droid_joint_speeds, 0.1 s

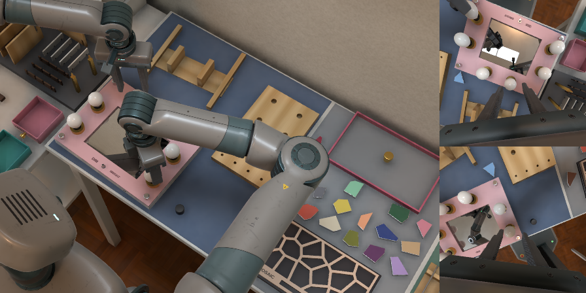R joints 86 8 -82 118 89 -99 146, 424 57 895, 1 0 -100, -60 -80 -1, 52. L joints 108 42 -114 106 100 -75 -95, 594 233 886, 0 -1 -100, -41 91 -1, 52. Torso joints 615. Base. Camera -43 -431 2226, 40 25 -88, 51 -86 -2

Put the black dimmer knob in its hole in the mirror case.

[0.00, 0.14, 0.02, 0.19, 0.04, -0.01, -0.48, 0.72, 0.16, 0.06, -0.16, -0.02, 0.10, 0.04, 1.89, 0.59, -0.008, 0.000, 0.000, 0.00]
